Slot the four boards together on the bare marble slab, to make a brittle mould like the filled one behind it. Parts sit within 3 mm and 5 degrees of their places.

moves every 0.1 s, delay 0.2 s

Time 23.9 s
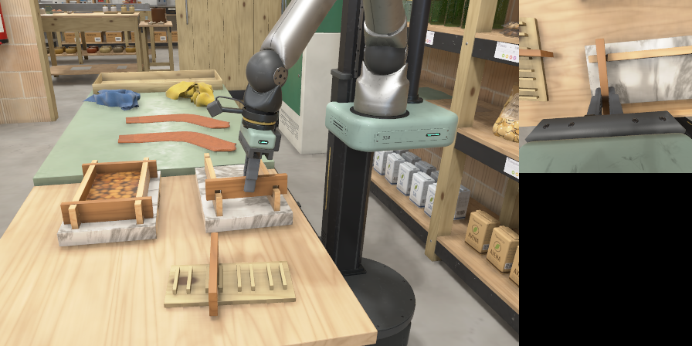C522 R493586452485599497480500598011e554466495

R500512500
R500509500
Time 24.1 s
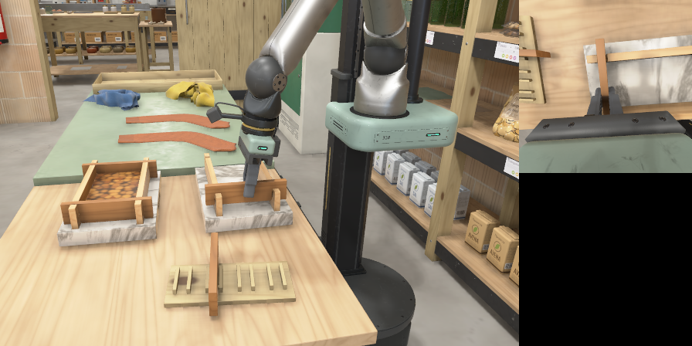C522 R493588452485599497480500598011e553467494

R500504500
hold
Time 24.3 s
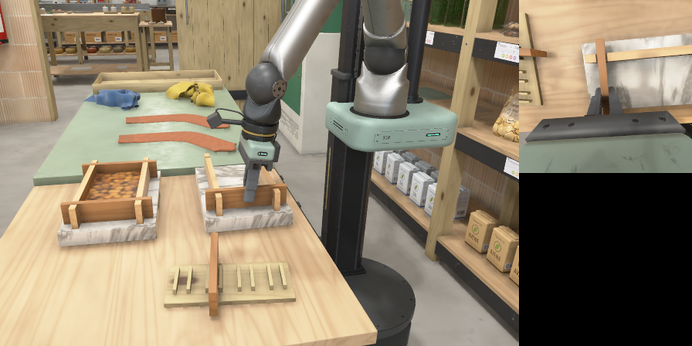C522 R493591452485599497480500598011e552469493

hold
R500503500500500500525
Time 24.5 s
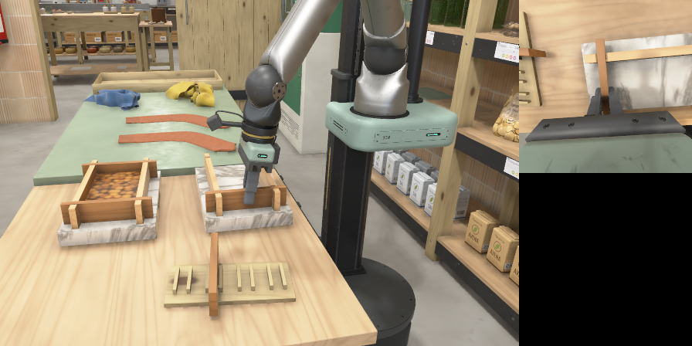C522 R493592452485599497480500598011e551469493

hold
hold
hold
